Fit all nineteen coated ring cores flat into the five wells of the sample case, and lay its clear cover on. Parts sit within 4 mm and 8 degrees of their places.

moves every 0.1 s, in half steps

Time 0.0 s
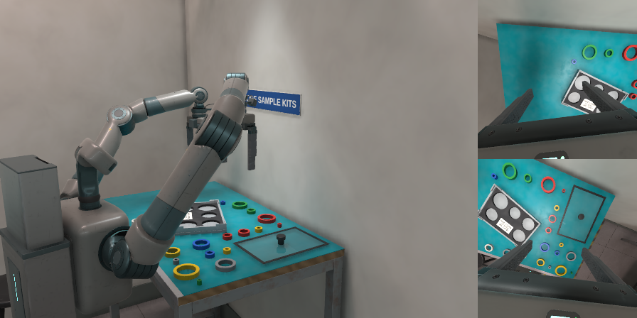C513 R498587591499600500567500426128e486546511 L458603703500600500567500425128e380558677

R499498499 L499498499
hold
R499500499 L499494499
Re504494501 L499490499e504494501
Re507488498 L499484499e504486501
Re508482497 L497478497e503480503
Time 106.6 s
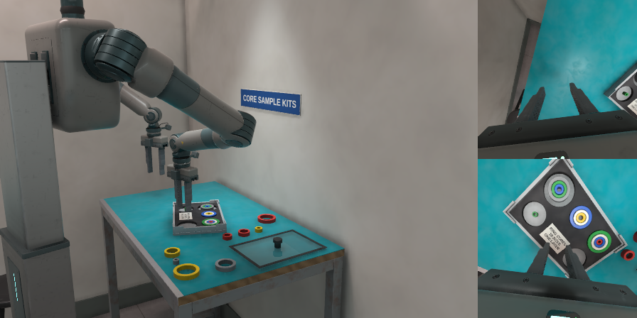C513 R446643637500600501577500436040e500553575 L404627722500600500584500445064e336507716

R505500350497478500500
R506500351497478500500
R506498351497476500500
R506498351500476500500
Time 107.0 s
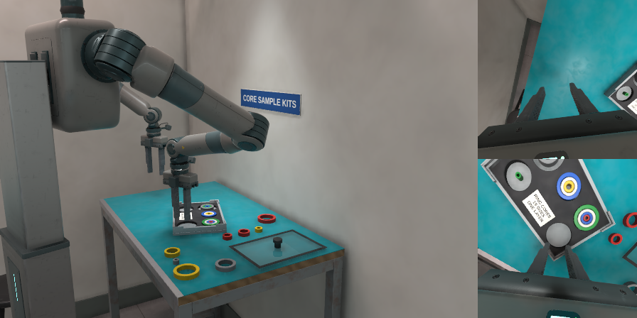C513 R447643614500600500584500446040e509553560 L404627722500600500584500445064e336507716

R505498353500476500500
R505500353500478500500
R505500353497478500500
R506500351497478500500 L500496497
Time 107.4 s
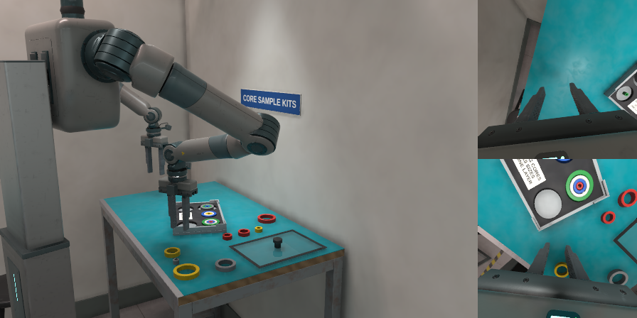C513 R448643591500600501590500457040e515552544 L404627722500600500584500445064e336507716

R506498351497476500500
R506500351499476501500
R506500357500478500500
R505504367500480500500
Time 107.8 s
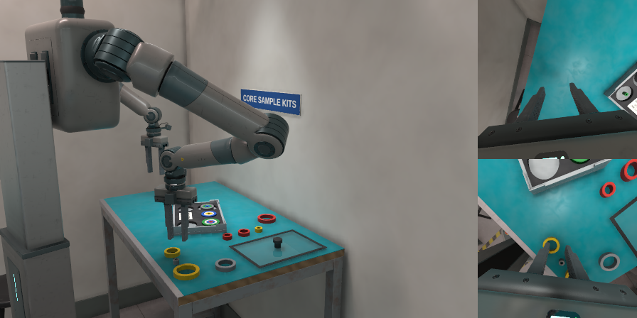C513 R449643568500600500595500469040e519551527 L404627722500600500584500445064e336507716

R504508392500484500500e501498398
R502514423499488499500e492510411
R502516456
R502514480
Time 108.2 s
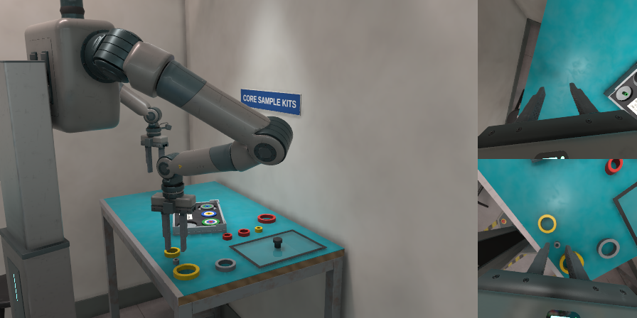C513 R450645553500600500597500476040e519551512 L404626722500600500584500445064e336507716

R501510496500498500500
hold
hold
hold
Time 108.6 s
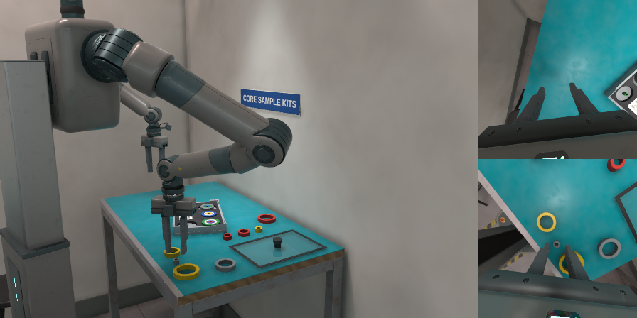C513 R450646553500600500597500477040e518552511 L404627722500600500584500445064e336507716

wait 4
R500500500
hold
R499500499
hold
hold
R499512499
R497524500
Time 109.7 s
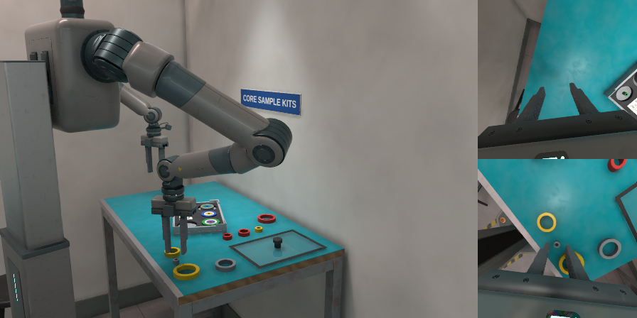C513 R450646553500600500597500477040e518552511 L404627722500600500584500445064e336507716

R497536500
R496538499
R497534497
R497524497
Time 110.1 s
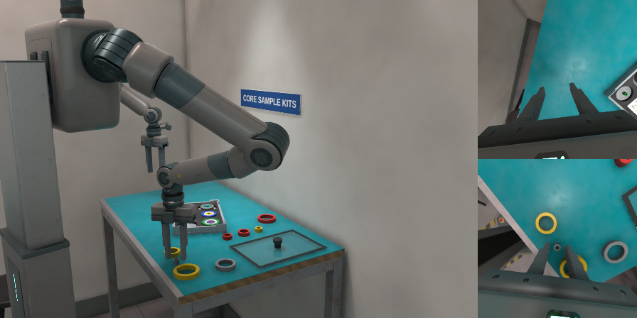C513 R449652553500600500597500477040e517555512 L404627722500600500584500445064e336507716

R499514499
hold
hold
R499500499500500500460
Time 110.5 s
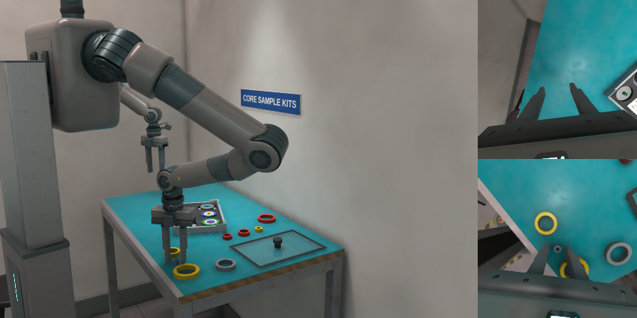C513 R449654553500600500597500477040e516555512 L404627722500600500584500445064e336507716

hold
hold
hold
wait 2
R501486499
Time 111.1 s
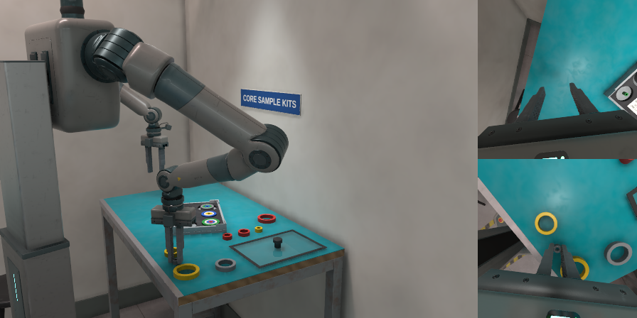C513 R449654553500600500597500477018e516556512 L404627722500600500584500445064e336507716

R500472500
R502442504
R499422516500502500500
R499424548500504500500
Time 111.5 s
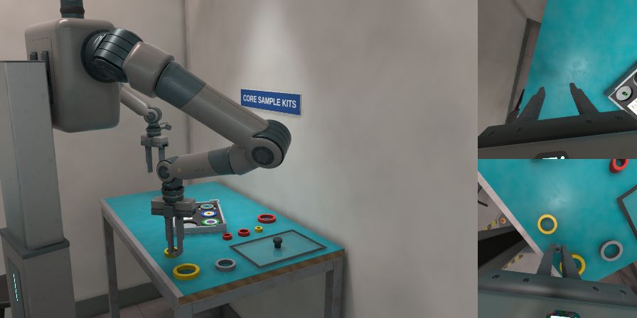C513 R449645555500600500597500477018e518553512 L404627722500600500584500445064e336507716

R500440586500508500500
R499466616500510500500
R502482632500510500500
R500494636500512500500
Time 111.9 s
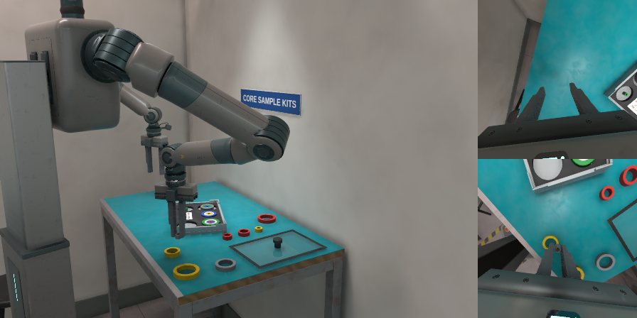C513 R450640573500600500596500472018e519552526 L404627722500600500584500445064e336507716

R500496639500512500500
R500498639501512499500
R500496639503510500500
R502498637503510500500
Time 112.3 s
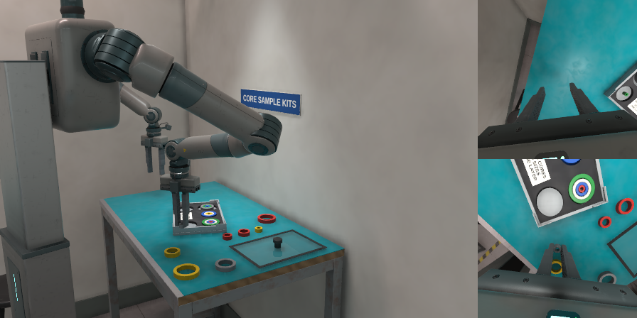C513 R450640595500600500594500466018e516552544 L404627722500600500584500445064e336507716

R502498637501510501500
R502504632501510501500
R502508622503510500500
R501518593501508499500
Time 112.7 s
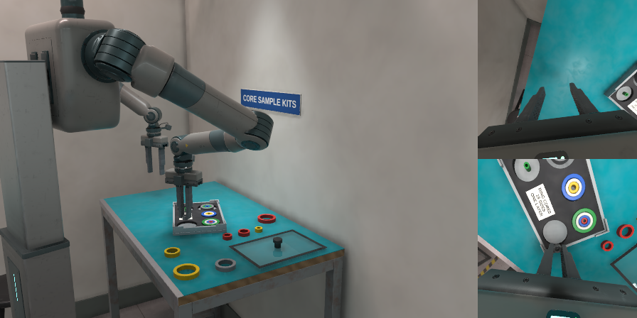C513 R450641616500600500592500461018e511552559 L404627722500600500584500445064e336507716

R501522561501506499500
R500522530
R500516511
R499510501
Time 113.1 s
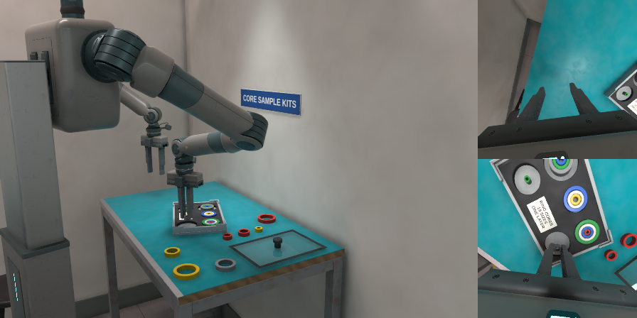C513 R450644622500600500591500459018e507553564 L404627722500600500584500445064e336507716

hold
hold
hold
hold
R501506499
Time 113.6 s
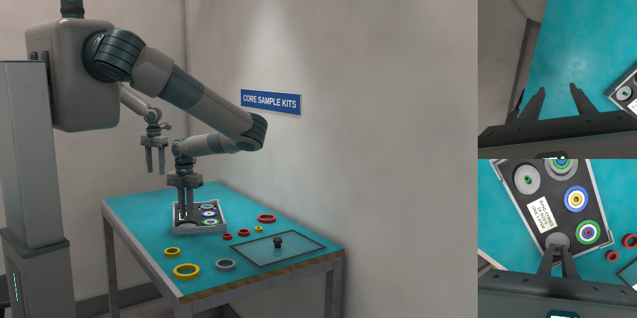C513 R450645622500600500591500459018e507553564 L404627722500600500584500445064e336507716

R501514499
R501524499
R501528499
R501528499
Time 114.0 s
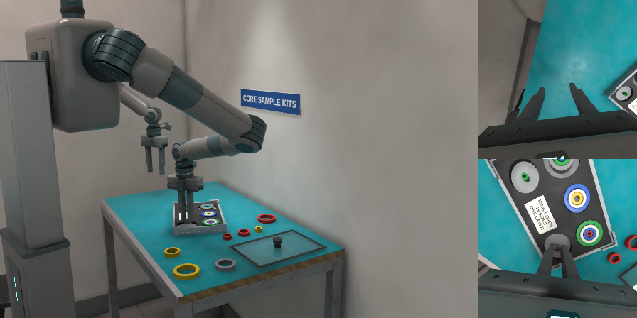C513 R450649622500600500591500459018e506555564 L404627722500600500584500445064e336507716

R500522497
R500514497
hold
hold
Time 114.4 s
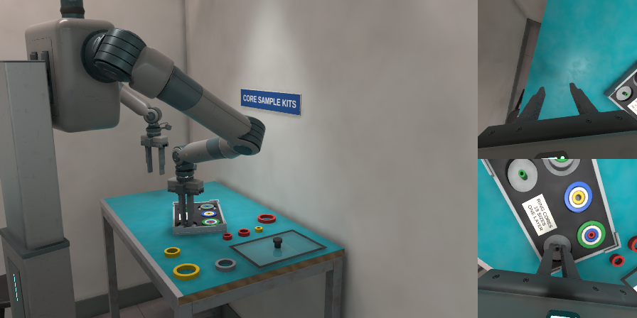C513 R450651622500600500591500459018e505556563 L404627722500600500584500445064e336507716

hold
hold
R500498497500500500510
R500498497500500500506
hold
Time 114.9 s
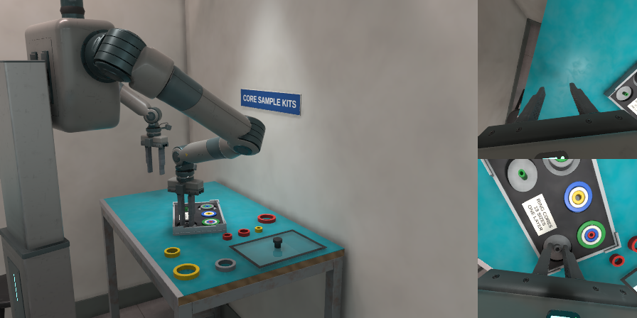C513 R450651622500600500591500459024e505556563 L404627722500600500584500445064e336507716

hold
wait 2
R500486497
R504472496
R527456495500502500500
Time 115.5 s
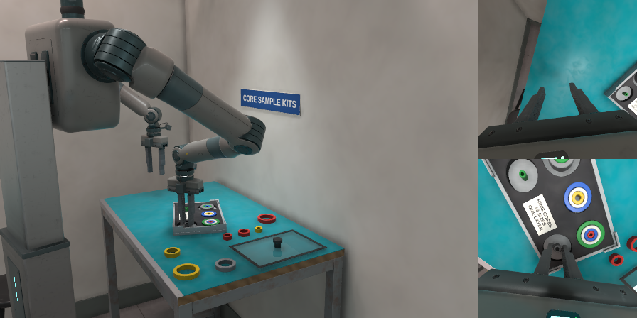C513 R450650622500600500591500459024e506555563 L404627722500600500584500445064e336507716

R558450490500506500500
R593458487500510500500
R620474485501512501500
R635488483501514501500
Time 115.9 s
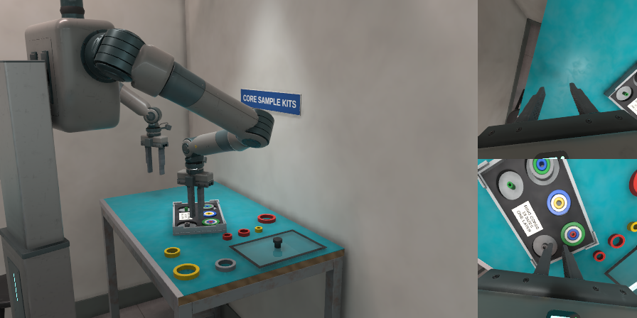C513 R462643621500600500589500455024e513549558 L404627722500600500584500445064e336507716

R642494481500514500525
R644496482500514500500
R642496484500514500500
R644498482500514500500
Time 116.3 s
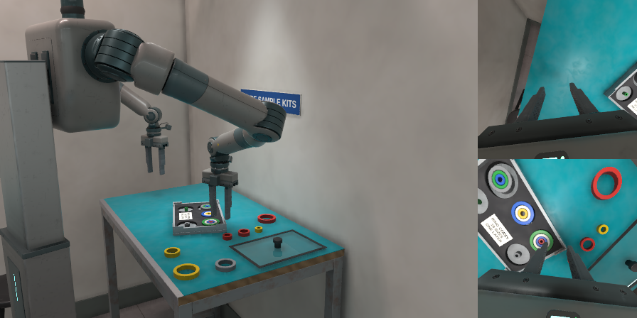C513 R485643619500600500586500448049e520543548 L404627722500600500584500445064e336507716

R644498482501514499500
R641500483501514499500
R630502486501512499500
R603508488500510500500
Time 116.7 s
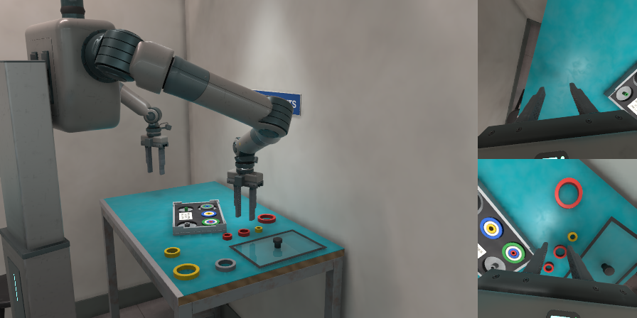C513 R507643617500600500582500442049e523539541 L404627722500600500584500445064e336507716

R575514492
R544514497
R521514500501502499500
hold
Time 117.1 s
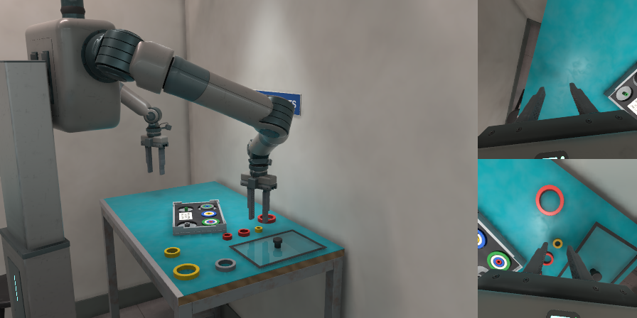C513 R517645616499600500580501440049e523539540 L404627722500600500584500445064e336507716

hold
hold
hold
R500510497
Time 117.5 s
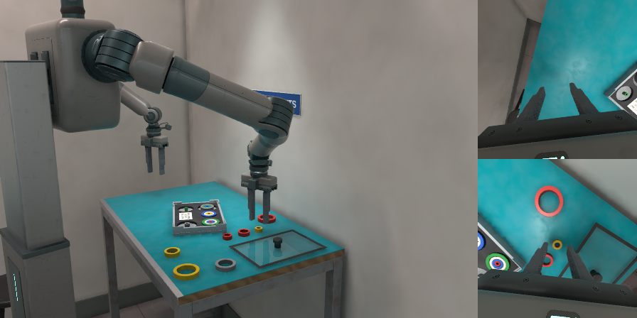C513 R517646616500600500580500440049e523540540 L404627722500600500584500445064e336507716

R500522497499500499500
R500532497
R499536499
R500530497
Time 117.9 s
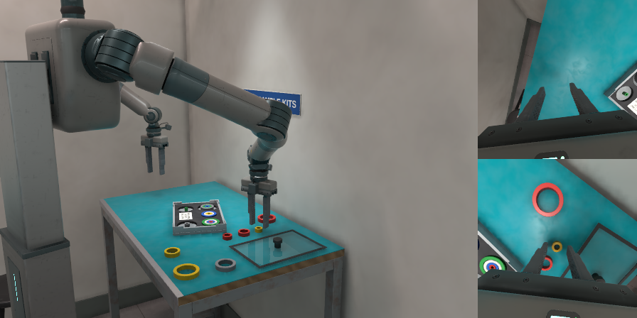C513 R518651616500600500580500440049e522542542 L404627722500600500584500445064e336507716

R499522499
R500512497
hold
hold
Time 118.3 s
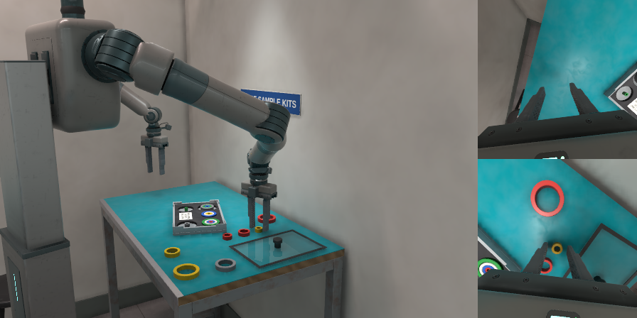C513 R518653616500600500580500440049e521544542 L404627722500600500584500445064e336507716

R499498499500500500467
hold
hold
R500498497
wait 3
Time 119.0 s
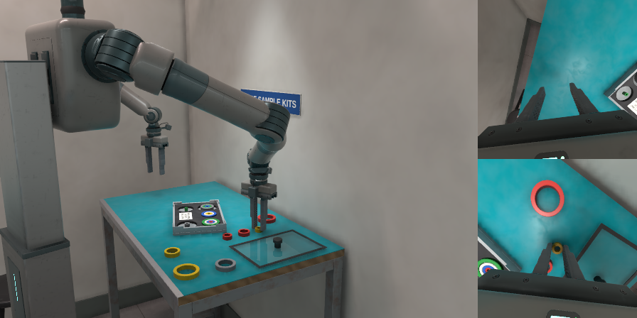C513 R518653616500600499580500440028e521544542 L404627722500600500584500445064e336507716

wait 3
R500484497
R497466497
R492436503
R478416512
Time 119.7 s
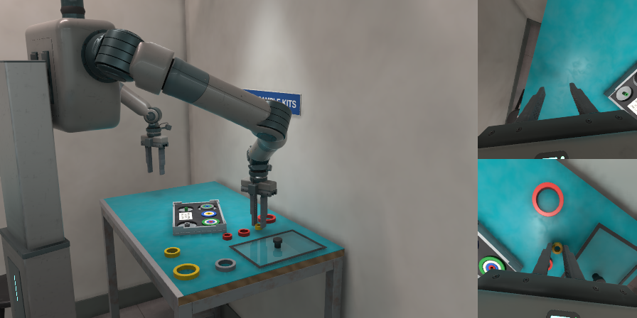C513 R517649616500600500580499440028e522541541 L404627722500600500584500445064e336507716

R445422534
R413444556
R387470573
R378486583
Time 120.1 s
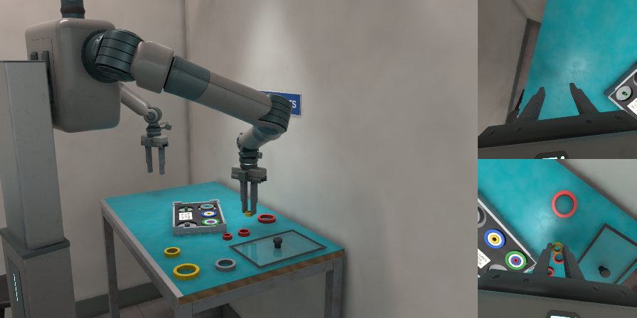C513 R506639624500600500580499440028e522538547 L404626722500600500584500445064e336507716

R375494583
R375498583501498501500
R375498583
R376498582
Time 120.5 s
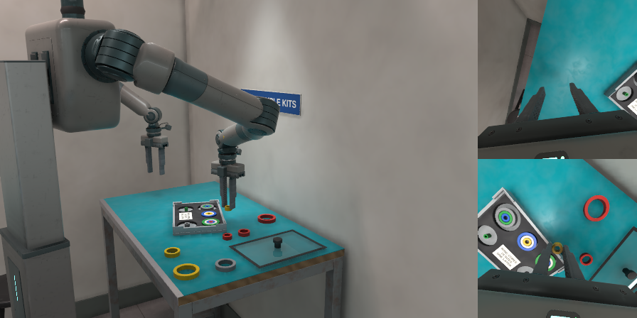C513 R487639637500600499580500440028e514542563 L404627722500600500584500445064e336507716

R375498583
R375498583
R373498582
R375498581
